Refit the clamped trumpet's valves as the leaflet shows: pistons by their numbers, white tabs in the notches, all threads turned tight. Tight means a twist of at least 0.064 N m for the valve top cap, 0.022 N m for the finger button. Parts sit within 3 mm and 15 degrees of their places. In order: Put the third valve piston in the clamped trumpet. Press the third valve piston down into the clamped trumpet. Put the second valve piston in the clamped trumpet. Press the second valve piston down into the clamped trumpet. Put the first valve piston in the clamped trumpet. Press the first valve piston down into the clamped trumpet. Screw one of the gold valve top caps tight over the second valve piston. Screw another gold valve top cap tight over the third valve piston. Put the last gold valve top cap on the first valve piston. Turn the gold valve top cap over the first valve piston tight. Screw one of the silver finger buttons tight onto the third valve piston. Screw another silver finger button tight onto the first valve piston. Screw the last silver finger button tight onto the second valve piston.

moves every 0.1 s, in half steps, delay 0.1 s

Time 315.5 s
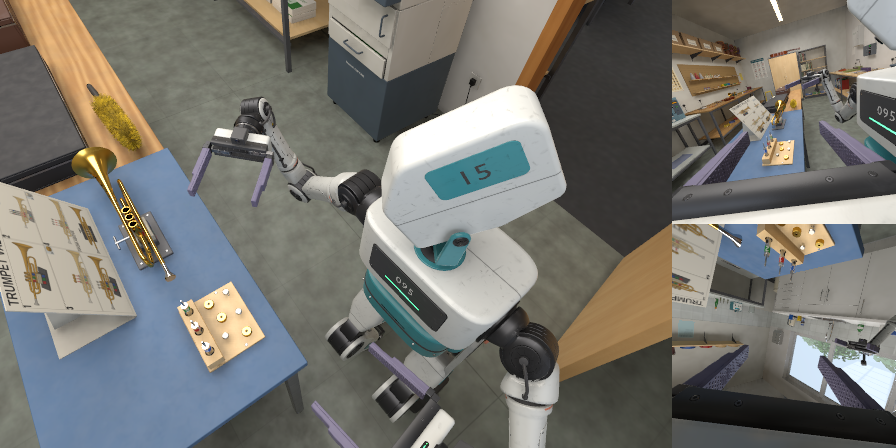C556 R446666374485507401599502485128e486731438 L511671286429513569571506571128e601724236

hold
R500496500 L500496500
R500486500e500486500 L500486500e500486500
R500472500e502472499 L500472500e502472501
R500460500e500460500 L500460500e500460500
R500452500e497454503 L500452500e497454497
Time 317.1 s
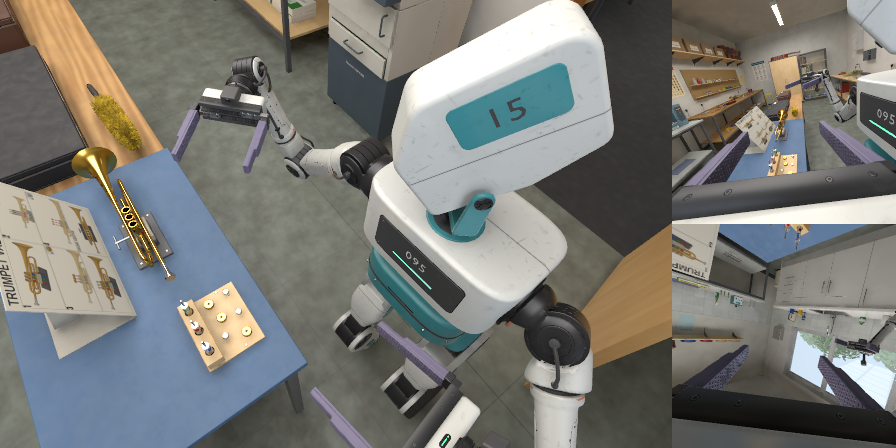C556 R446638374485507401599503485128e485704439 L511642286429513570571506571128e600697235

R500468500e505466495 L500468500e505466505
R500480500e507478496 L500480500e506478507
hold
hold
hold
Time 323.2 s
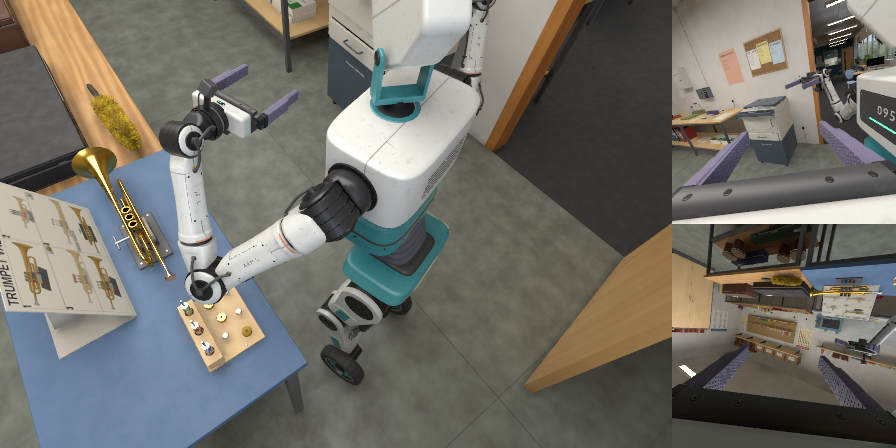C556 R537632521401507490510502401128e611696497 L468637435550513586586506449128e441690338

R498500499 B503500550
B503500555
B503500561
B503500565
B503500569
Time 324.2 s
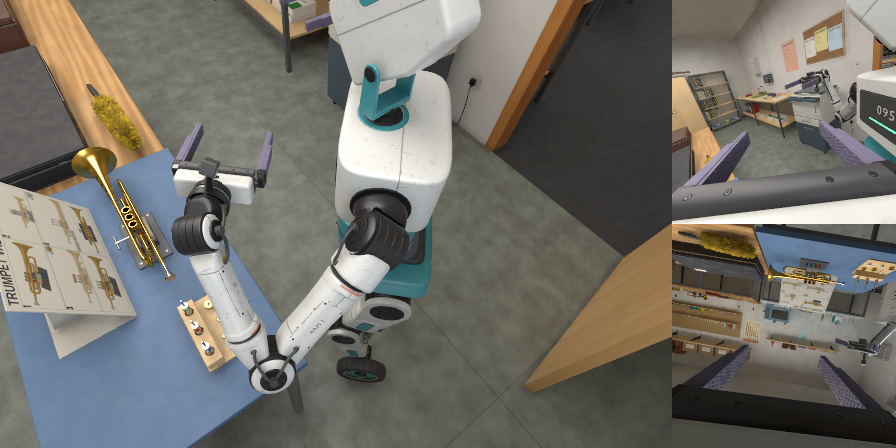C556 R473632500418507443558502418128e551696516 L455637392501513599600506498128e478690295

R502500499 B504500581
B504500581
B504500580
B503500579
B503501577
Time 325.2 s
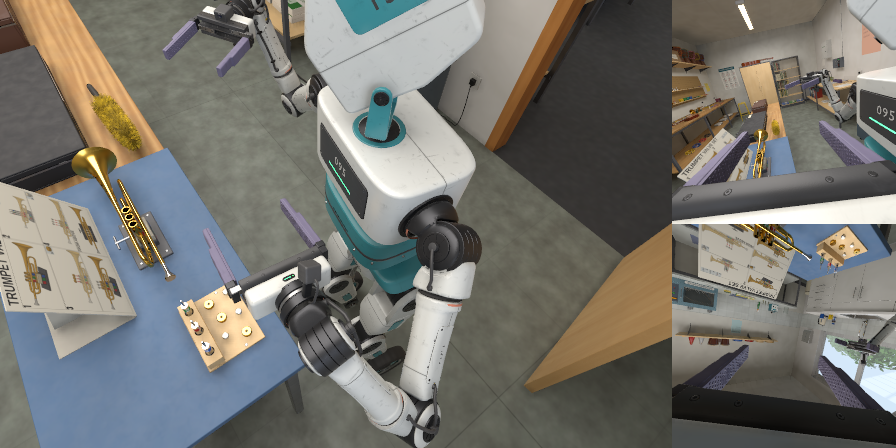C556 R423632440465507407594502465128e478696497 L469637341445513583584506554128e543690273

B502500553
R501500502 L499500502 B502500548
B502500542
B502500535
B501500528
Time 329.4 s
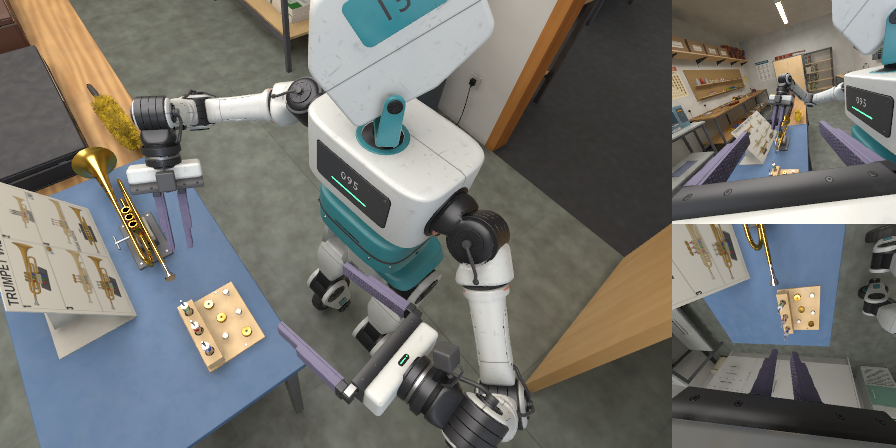C556 R428677347507585448593513533024e417667440 L498636307427513567568506573128e586690279

R513552428531488508500e491452401
R514552430533488507500e501446398
R513550428533488507500e514454392
R512548430531488508500e526460391
R510544439531488506500e535460399
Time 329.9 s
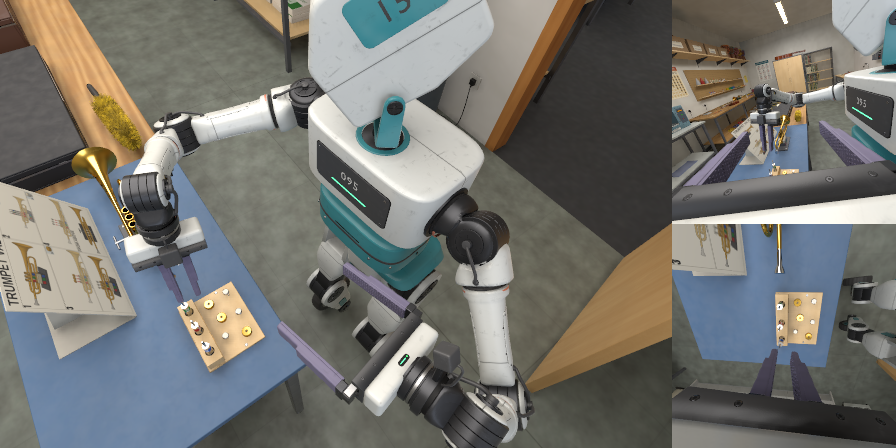C556 R432692327504598479588506548024e417656409 L498636307427513567568506573128e586690279

R507546450526490505500e540474410
R507554457516494504500
R506558469507498502500
R502556485
R500542494
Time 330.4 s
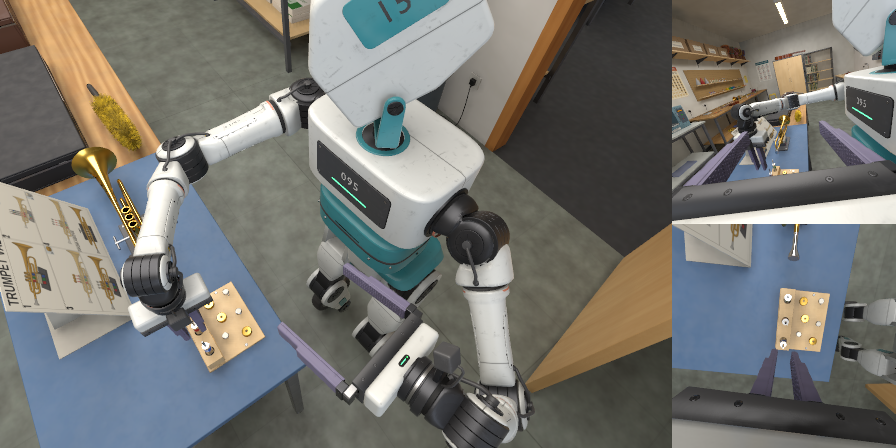C556 R434706314500600501584500555024e427652387 L499636307427513567568506573128e586690279

R500520500
hold
hold
hold
hold
R502522499
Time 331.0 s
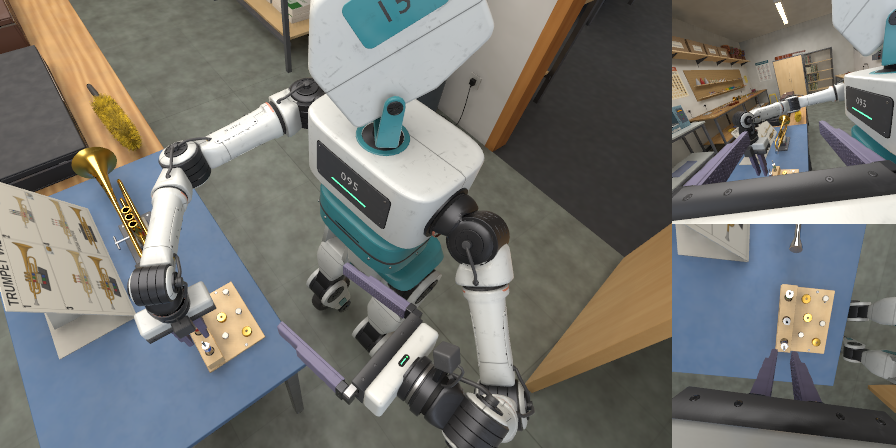C556 R434711313500600500584500555024e427655387 L499636307427513567568506573128e586690279

R502542499
R500552500
R499554498
R500548500
R500538500
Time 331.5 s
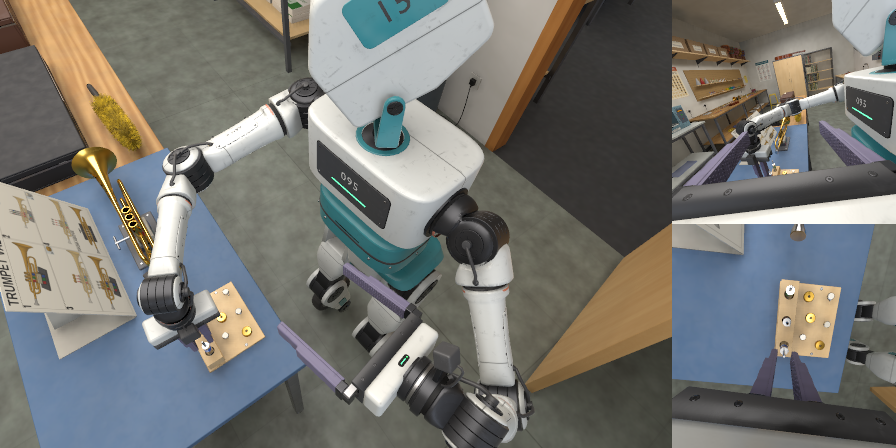C556 R434722313500600500584500555024e428660388 L499636307427513567568506573128e586690279

R500522500
hold
R500500500
hold
R500498500500500500476
hold
R500500500
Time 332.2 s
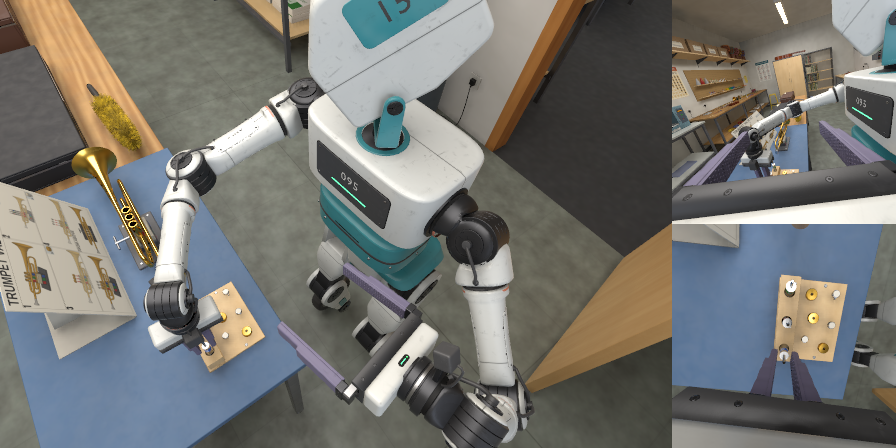C556 R434727313500600500584500555024e428662388 L499636307427513567568506573128e586690279

hold
hold
hold
hold
hold
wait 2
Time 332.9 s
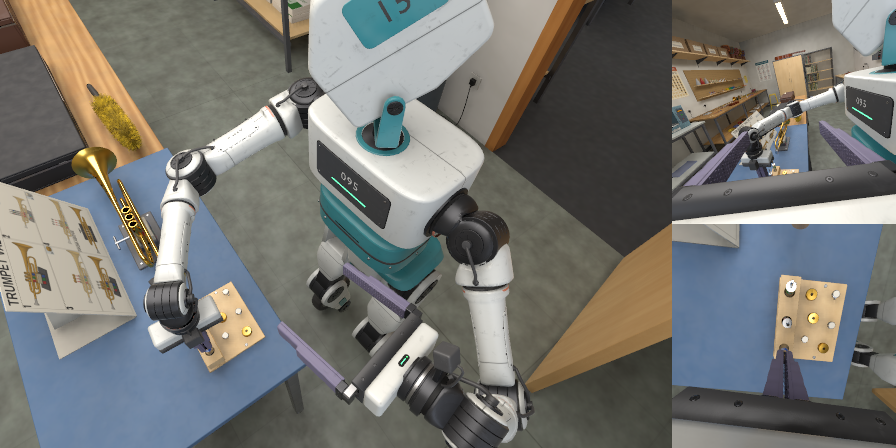C556 R434727313500600500584500555004e428662388 L499636307427513567568506573128e586690279

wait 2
R500476500
R500448500
R498420501
R497404503
R491400513
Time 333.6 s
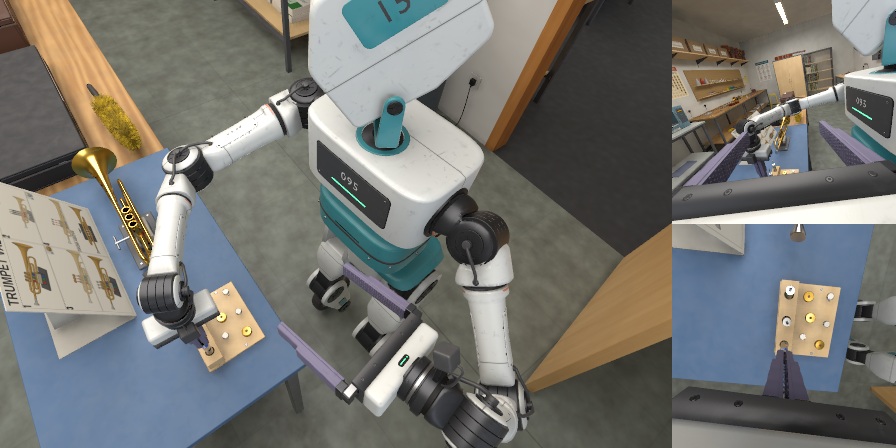C556 R434717313500600500584500555004e427657388 L499636307427513567568506573128e586690279

R479404529
R462422550e472438547 Le500500500
R448446568e465440568
R439470579
R436490584
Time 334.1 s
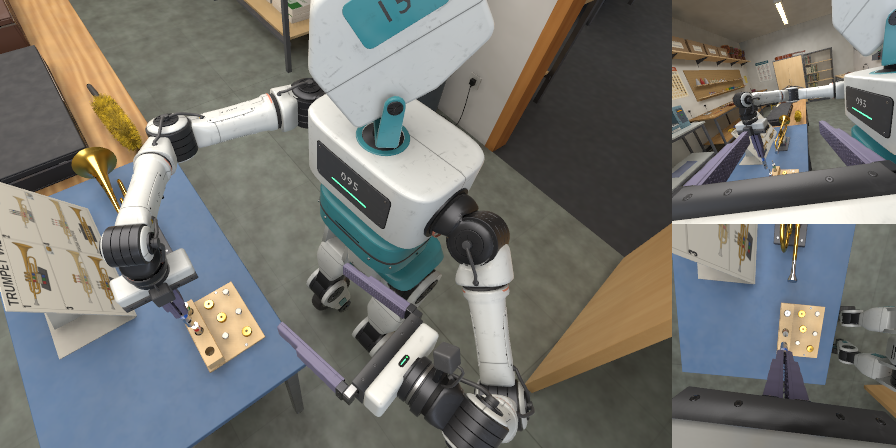C556 R426694324500600500584501555004e421642397 L499636307427513567568506573128e586690279

R435500586
R435502586
R434502585
R434504585
R434504585
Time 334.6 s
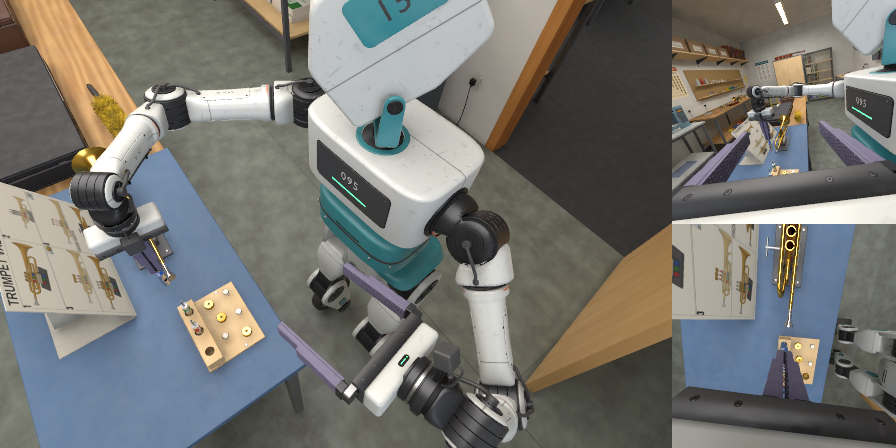C556 R408693347500600500584500555004e414643420 L499636307427513567568506573128e586690279

R435502586
R435502586
R434502585
R434502585
R434502585
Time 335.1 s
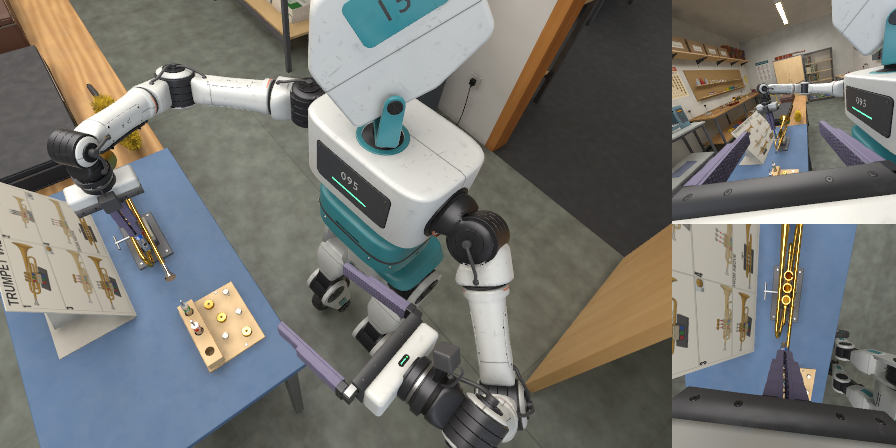C556 R389694371500600500584500555004e414644440 L499636307427513567568506573128e586690279

R434502585
R436502584
R442502576
R451502563
R467502544
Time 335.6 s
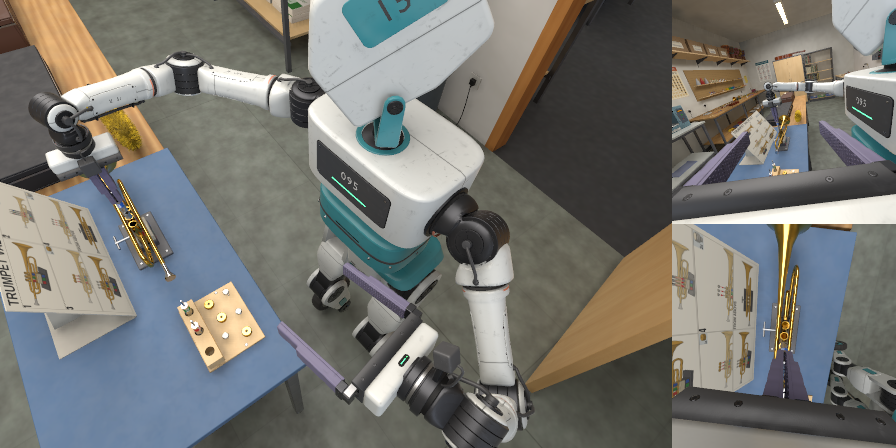C556 R371694394501600500584500555004e416645451 L498636307427513567568506573128e586690279

R479500529
R487498514
hold
hold
hold
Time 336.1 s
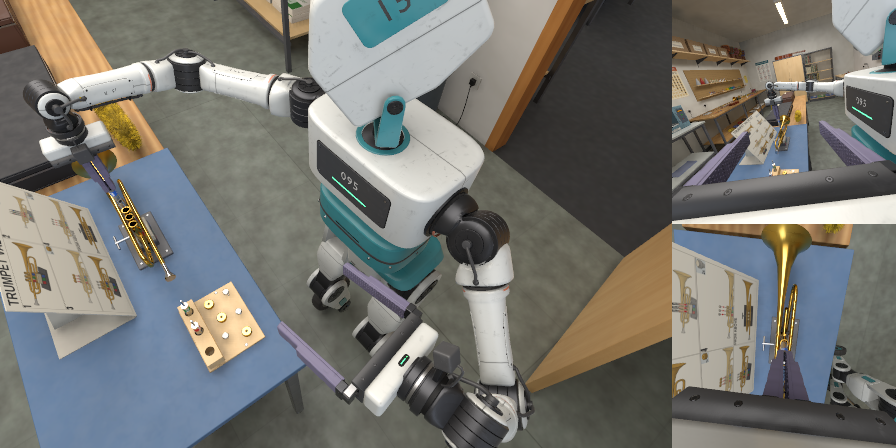C556 R365694401500600500584500555004e417644453 L499636307427513567568506573128e586690279

hold
R502506499
R502514499
R500516500
R500514500
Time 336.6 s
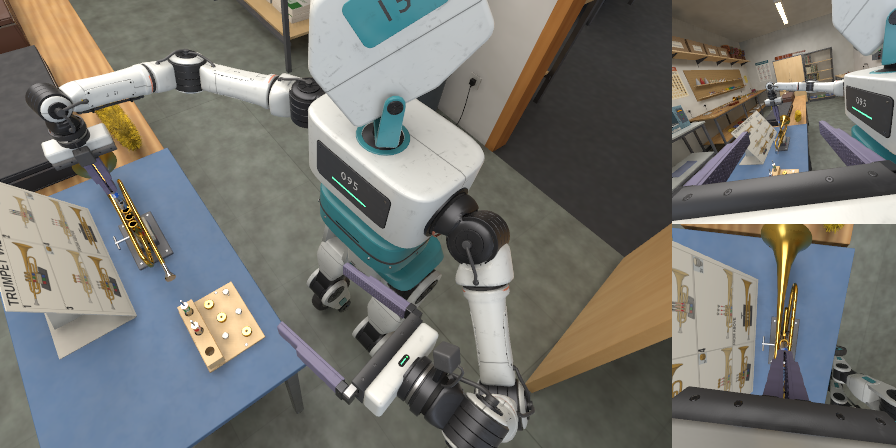C556 R365696401500600500584500555004e417645454 L499636307427513567568506573128e586690279

R502512499
R502512499
R500514500
R500514500
R500512500
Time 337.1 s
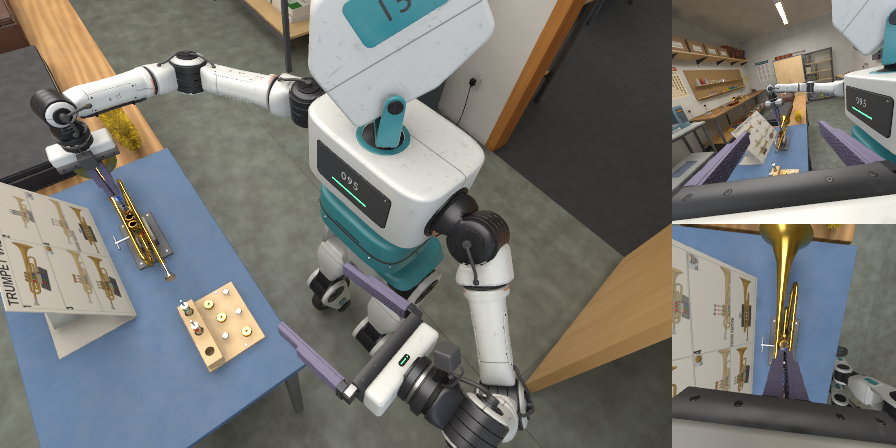C556 R366699401500600500584500555004e417646454 L499636307427513567568506573128e586690279

hold
hold
R500528500
R500546500
R498558501
R498564501
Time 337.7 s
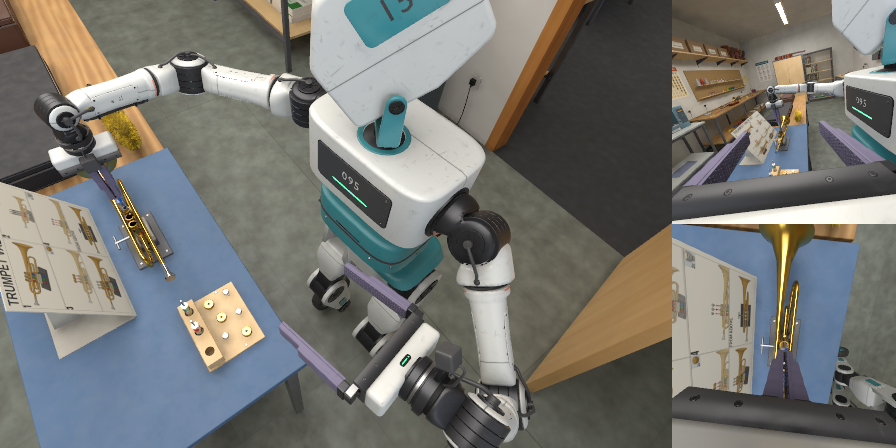C556 R366702401499600500584501555004e417647455 L499636307427513567568506573128e586690279

R498566501
R500566500
R500562500
R500554500
R500540500
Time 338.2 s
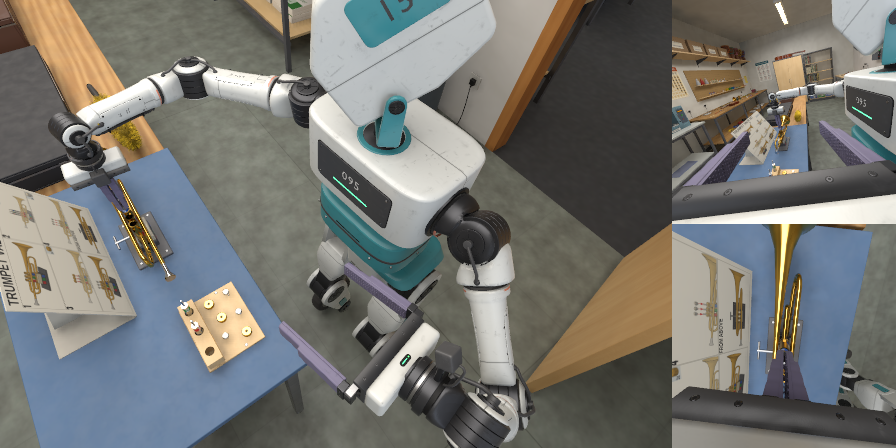C556 R366715401500600500584500555004e417651455 L499636307427513567568506573128e586690279

Re501496502
hold
hold
hold
R500508500500498500511
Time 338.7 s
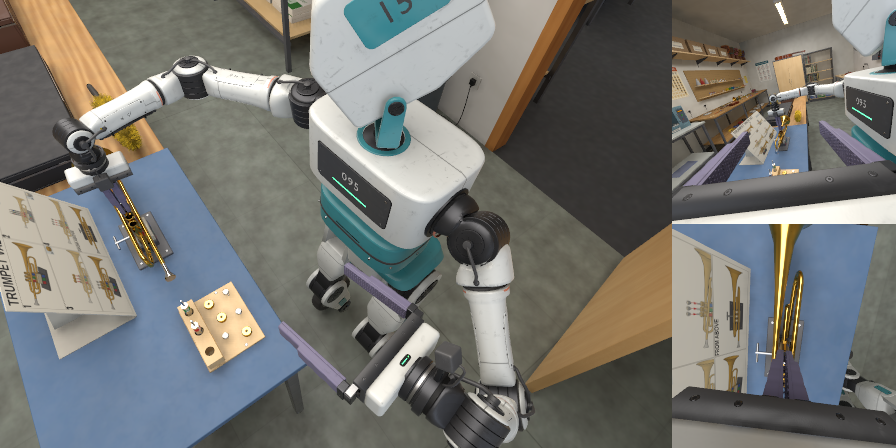C556 R366718401500600500584500555004e417651456 L499636307427513567568506573128e586690279

R500502500
R500500500
hold
hold
R499498498
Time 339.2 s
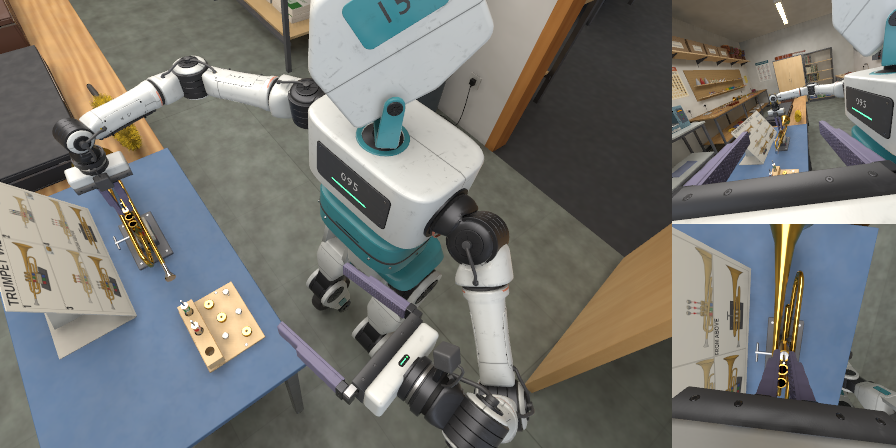C556 R366718401500600500583500555015e418650456 L499636307427513567568506573128e586690279

R499482498
R500464500
R507460504
R513468509
R513490509
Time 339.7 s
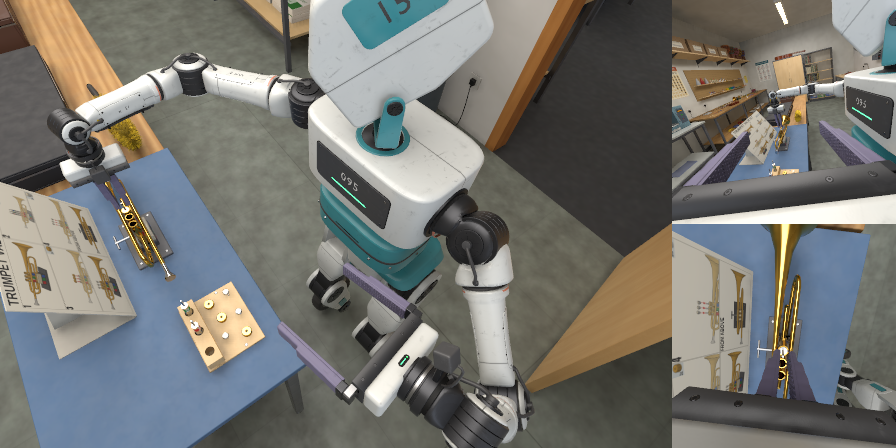C556 R367711402500600500583501556015e418649456 L499636307427513567568506573128e586690279

R508510506
R505520503
R502524501
R502526501
hold
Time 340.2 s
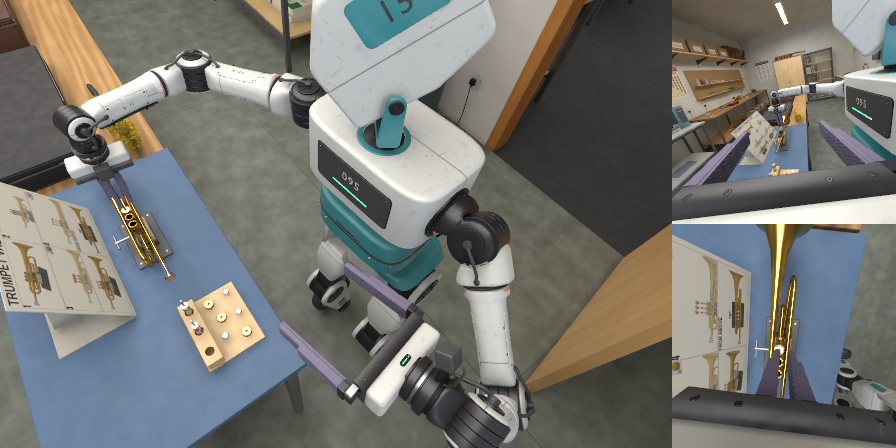C556 R368711403498600499583502555015e419649459 L499636307427513567568506573128e586690279

hold
hold
R502496501501500496509
R507476496
R519468472502492499500
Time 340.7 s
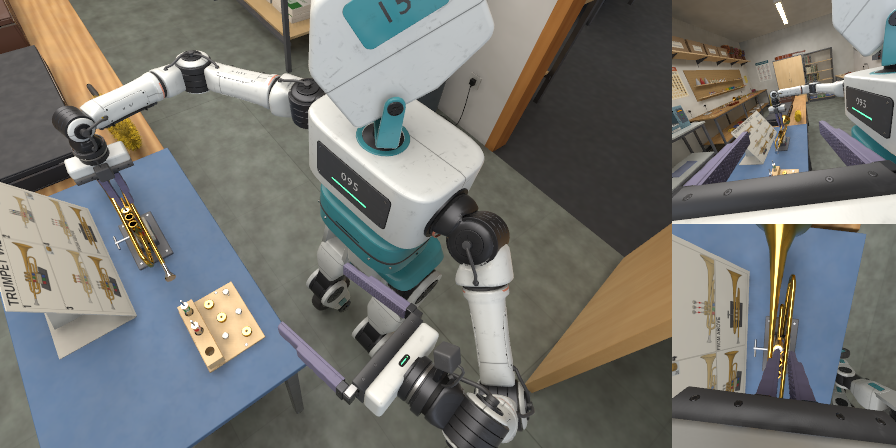C556 R368710403500600499583500555015e419649459 L498637307427513567568506573128e586691279

R538474448502482499500
R549488430500478500500
R555498423500476500500
R559502420500474500500
R561500419499474498500
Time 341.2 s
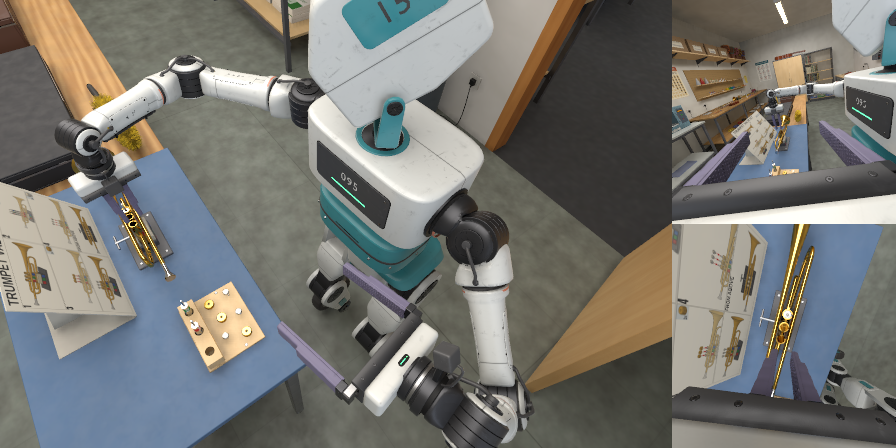C556 R380706386499600500572500570024e416648453 L498636307427513567568506573128e586690279

R559500420499474498500
R558500418500474500500
R558500418500474500500
R559500420500474500500
R559500420498474499500
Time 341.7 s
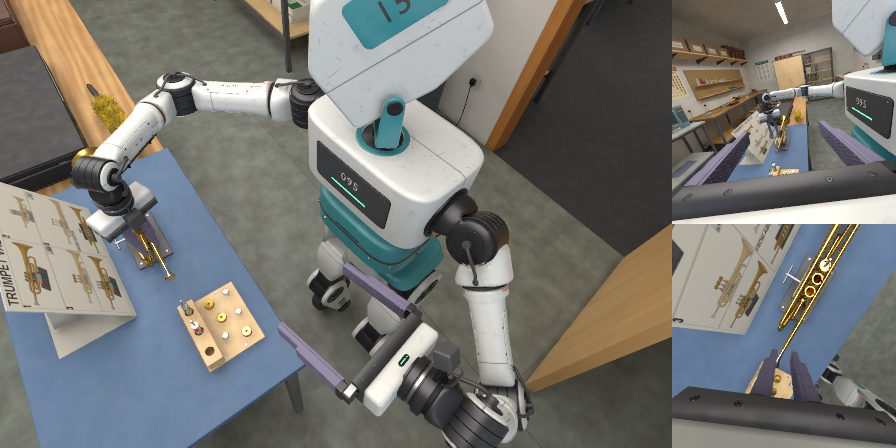C556 R397706363500600501552500586024e414649438 L499636307427513567568506573128e586690279

R557500420498474499500e500496432
R554502425500474500500e503492435
R551506430500472500500
R544522440500480500500
R533540454498488501500
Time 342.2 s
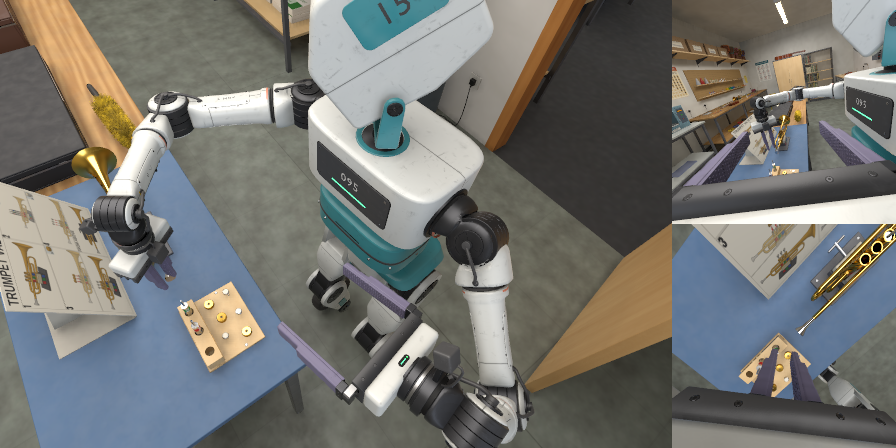C556 R413707342500600500528500596024e414648419 L499636307427513567568506573128e586691279

R520550474
R509546487
R503528495
hold
hold
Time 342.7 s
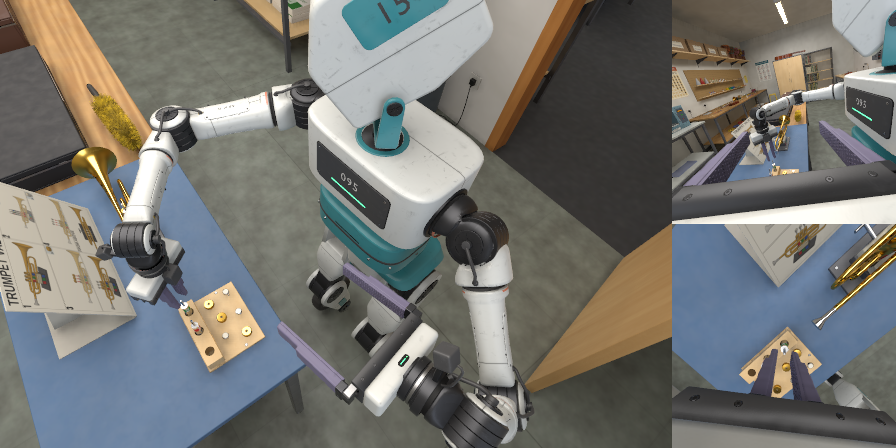C556 R417717337500600500525500597024e416653412 L498636307427513567568506573128e586690279

hold
hold
R500520500
R500540500
R500546500
R500540500
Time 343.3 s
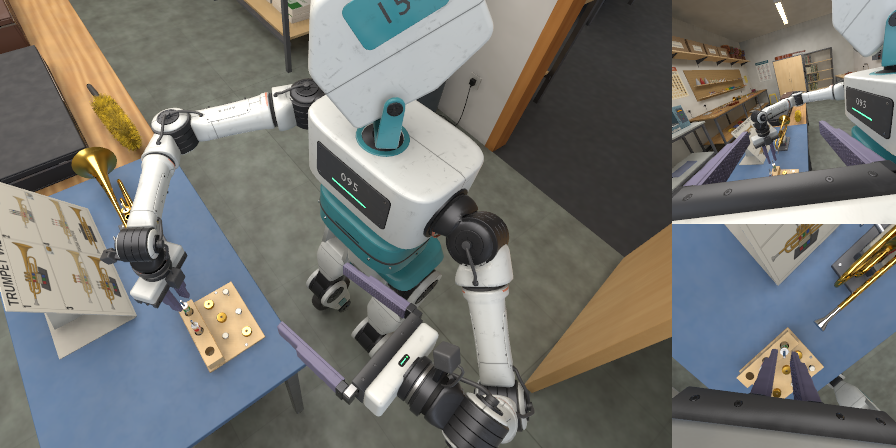C556 R417723337500600500525500597024e416655413 L499636307427513567568506573128e586690279

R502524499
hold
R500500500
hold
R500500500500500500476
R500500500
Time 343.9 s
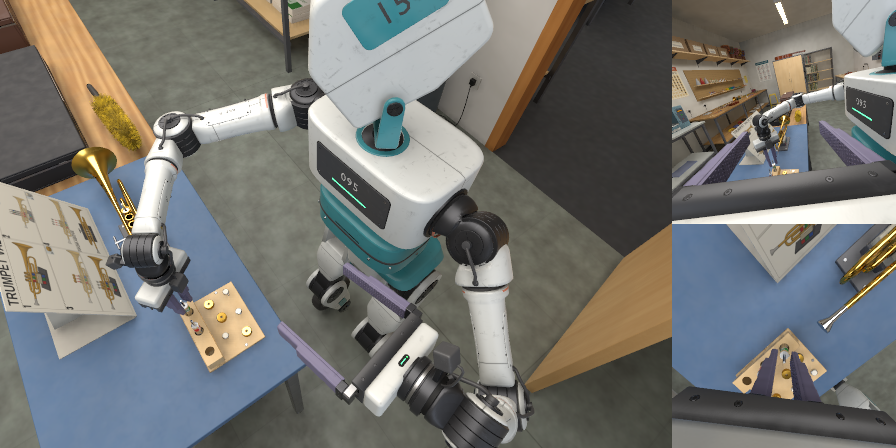C556 R417727337500600500525500597024e416658413 L499636307427513567568506573128e586690279

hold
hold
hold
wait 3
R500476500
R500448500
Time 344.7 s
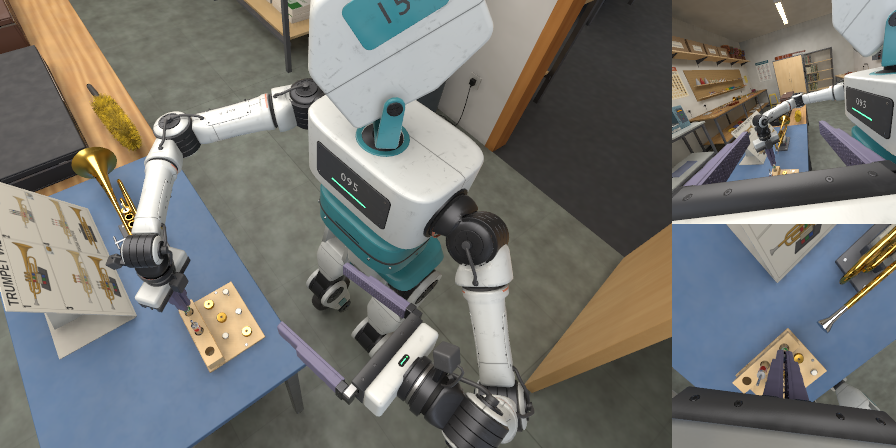C556 R417727337500600500525500597004e416658413 L499636307427513567568506573128e586690279

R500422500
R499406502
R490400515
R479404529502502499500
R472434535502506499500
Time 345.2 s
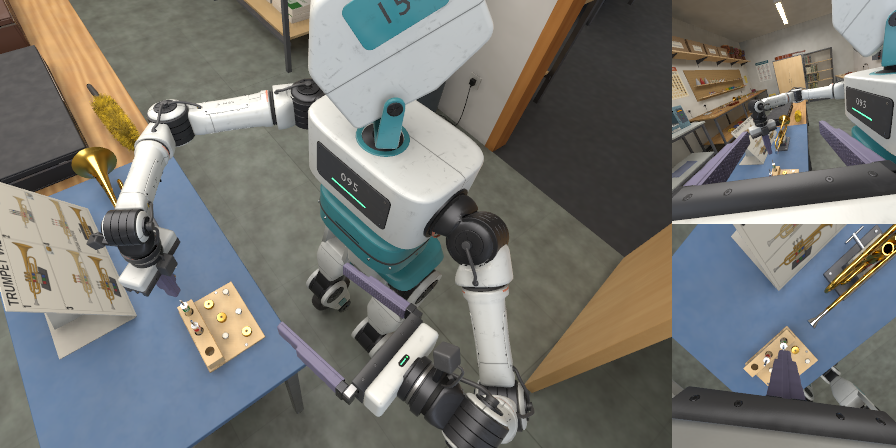C556 R416705338499600499525501597000e415648414 L499636307427513567568506573128e586690279

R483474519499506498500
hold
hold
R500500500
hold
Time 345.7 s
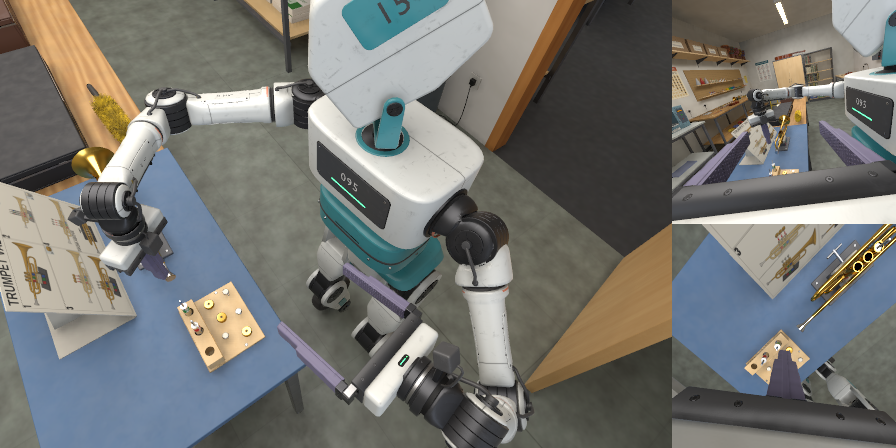C556 R412697343500600499528501596000e414644417 L498636307427513567568506573128e586691279

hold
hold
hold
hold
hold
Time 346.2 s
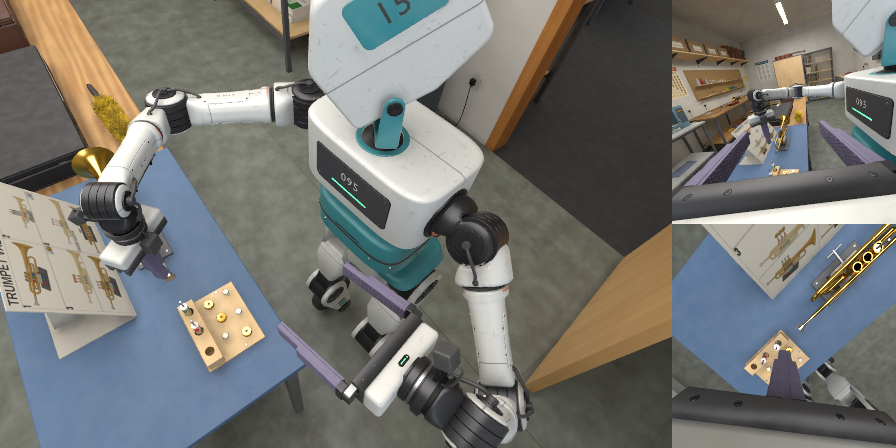C556 R412697343500600499528500596000e414644417 L499636307427513567568506573128e586690279

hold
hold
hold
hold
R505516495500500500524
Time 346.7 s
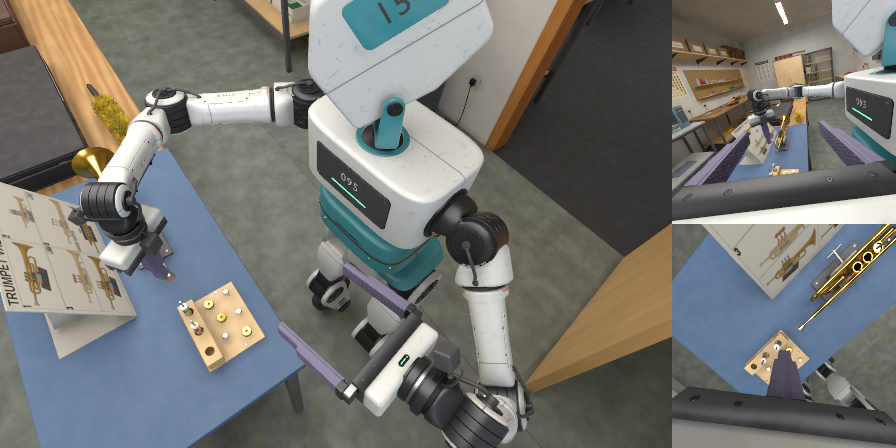C556 R412697343500600499528500596000e414644417 L499636307427513567568506573128e586690279

R508532490500498500500
R511548487500496500500
R512558484
R512558484500498500500
R512554484501496502500
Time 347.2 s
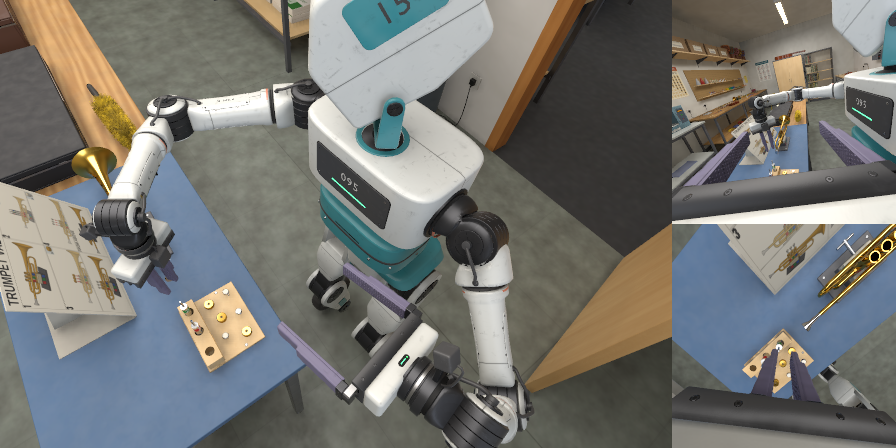C556 R415707340500600500527500596024e415649415 L499636307427513567568506573128e586690279

R511544487
R508530492500498500500
R503516497
hold
R500500500
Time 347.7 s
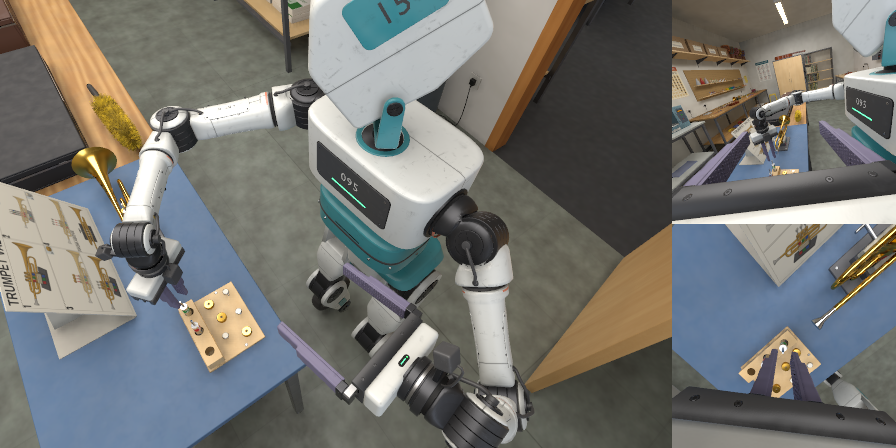C556 R417717337500600500524500597024e416653412 L499636307427513567568506573128e586690279

hold
hold
R499520498
R497542497
R497548497
R498540499
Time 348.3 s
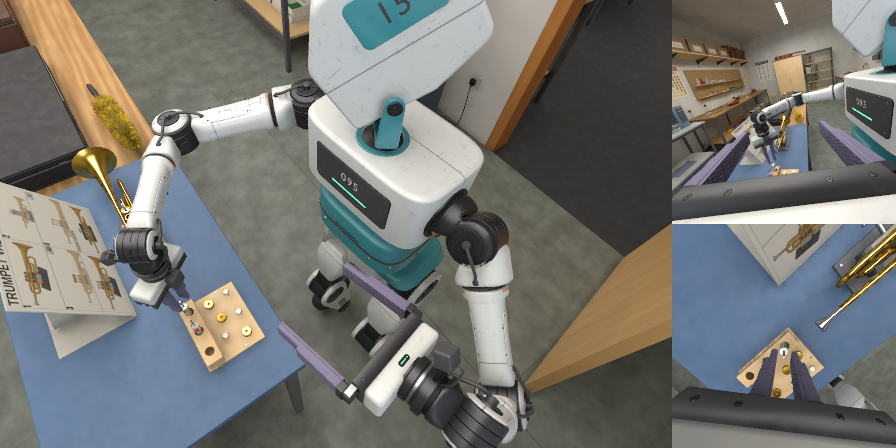C556 R417723337500600500524500597024e416656412 L499636307427513567568506573128e586690279

R500524500
hold
hold
hold
R500500500500500500476
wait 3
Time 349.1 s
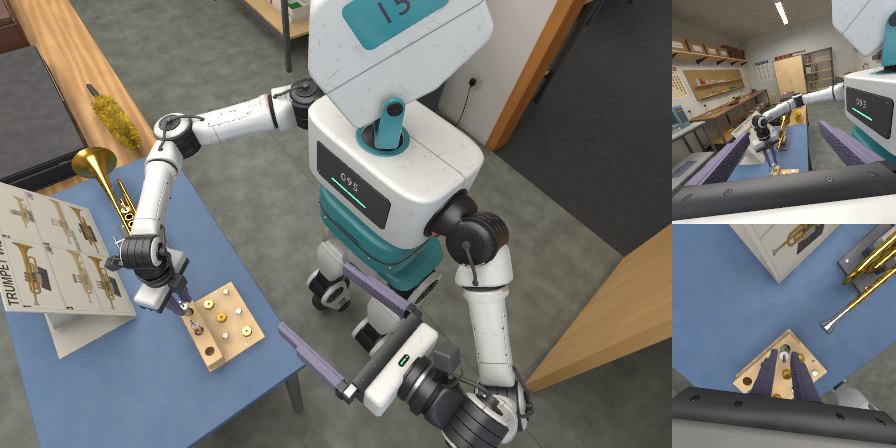C556 R417727337500600500524500597024e416658412 L499636307427513567568506573128e586690279

hold
hold
hold
hold
R500476500
R500452500
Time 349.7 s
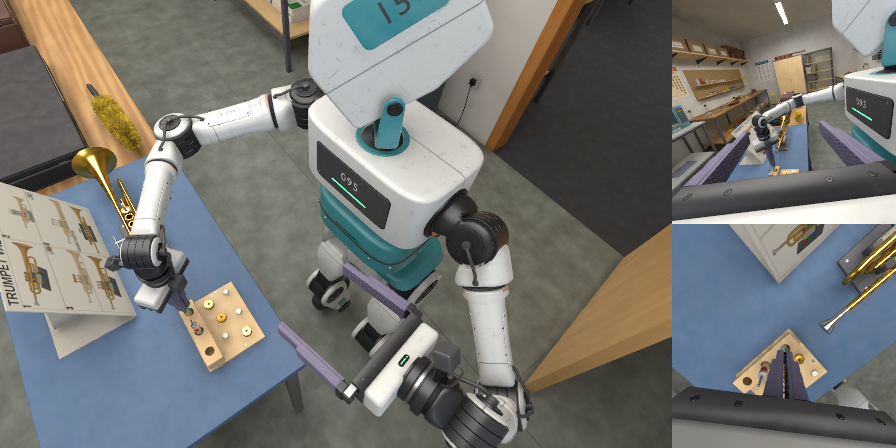C556 R417727337500600500524500597004e416658412 L498636307427513567568506573128e586690279

R498430501
R499414502
R494406508
R486408518
R474424534500506500500
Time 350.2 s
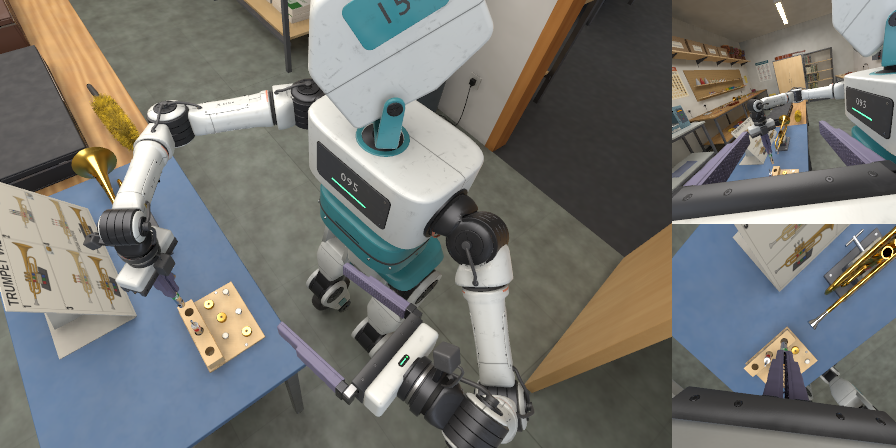C556 R415705338500600500524500597004e415649412 L499636307427513567568506573128e586690279

R465444545500514500500
R460466552502524499500
R455480556502532499500
R448494566500534500500
R442502576500532500500
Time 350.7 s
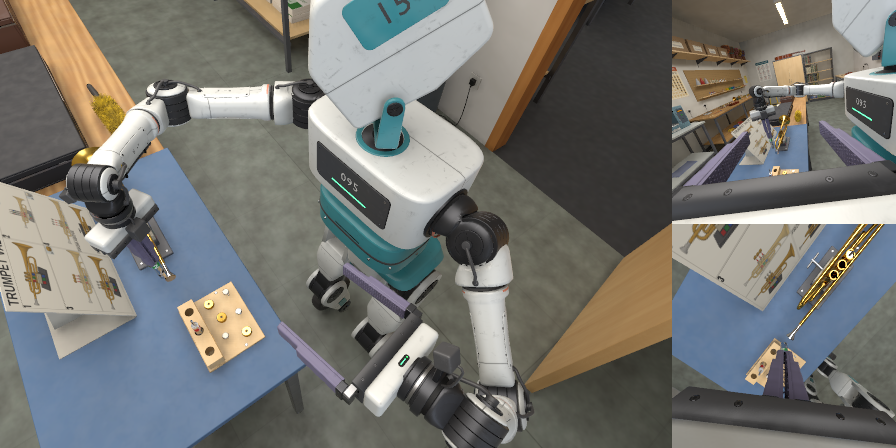C556 R404693352500600500544500590004e414643423 L499636307427513567568506573128e586691279

R439506579500532500500
R436506578500532500500
R438504577502532499500
R439504579502532501500
R439504579501530502500
